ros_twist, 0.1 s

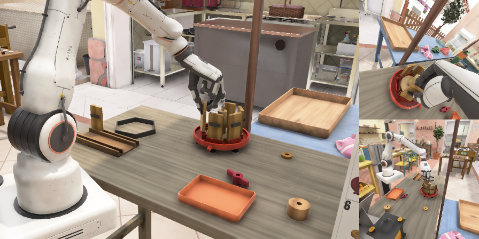R 659 141 152, 0 0 -100, 83 -55 0, 7, tips 21 53 176, 34 81 178, 9 82 178, -14 61 79, -31 59 72. Base. Camera -152 -791 589, 56 74 -37, 80 -59 2

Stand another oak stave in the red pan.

twist: {linear: {x: 0.007, y: -0.001, z: -0.022}, angular: {x: 0.02, y: -0.05, z: -0.08}}
gripper: {position: 0.000}
thumb: {thumb_x: 0.000, thumb_y: 0.000, thumb_z: 0.000}
index: {index_x: 0.000, index_y: 0.000, index_z: 0.000}
middle: {middle_x: 0.000, middle_y: 0.000, middle_z: 0.000}
ring: {ring_x: 0.000, ring_y: 0.000, ring_z: 0.000}
little: {little_x: 0.000, little_y: 0.000, little_z: 0.000}
cmd_vel: {linear: {x: 0.000, y: 0.000}, angular: {z: 0.00}}
